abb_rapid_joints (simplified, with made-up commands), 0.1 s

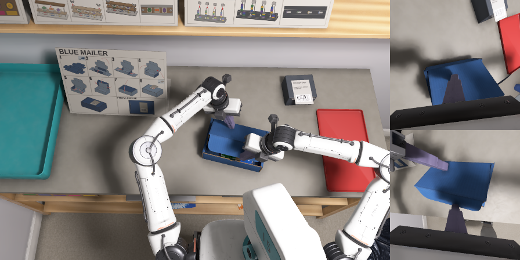R joints 122 26 -105 108 118 -62 88, 401 13 954, 7 33 -94, -20 -92 -34, 0. L joints 112 21 -112 70 132 -75 29, 537 55 929, -7 -33 -94, -20 -92 34, 0. Torso joints 258. Base. Camera 8 183 2127, 39 1 -92, 4 -100 1
T_ROB_R: MoveAbsJ [122.4,25.7,-105.2,108.2,118.3,-61.6,88.3], v10, fine, tool0;
T_ROB_R: g_MoveTo 0.0;
T_ROB_L: MoveAbsJ [112.5,21.0,-111.9,70.0,131.5,-75.2,28.8], v10, fine, tool0;
T_ROB_L: g_MoveTo 0.0;
Set_torso [258.2];
Set_base [0.0,0.0,0.0];

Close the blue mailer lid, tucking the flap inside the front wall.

T_ROB_R: MoveAbsJ [120.2,25.3,-107.0,107.7,116.0,-59.7,87.7], v150, fine, tool0;
T_ROB_L: MoveAbsJ [112.3,21.7,-112.2,71.7,131.2,-74.2,29.3], v80, fine, tool0;
Set_base [-0.1,0.0,0.0];
